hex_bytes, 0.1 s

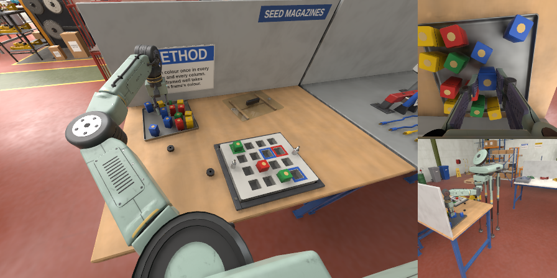R -231 421 590, 0 100 0, -97 0 -26, 33. Base. Camera 498, 0 74 68, 100 0 0

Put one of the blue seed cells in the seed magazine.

8697A0753800800800C98800800800
